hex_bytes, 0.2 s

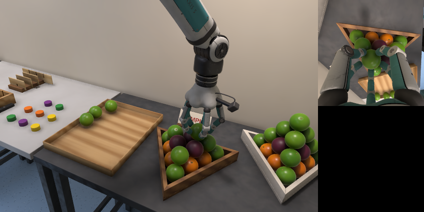R 139 414 606, 0 100 0, -97 0 22, 48, tips 0 -32 147, 31 -10 147, 19 26 147, -19 26 146, -31 -10 147. Base. Camera 1404, 2 49 87, 100 -4 0

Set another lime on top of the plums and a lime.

800800800800800800B048007EA8048137FC80581580A8067E88068057EA7F9806800800800
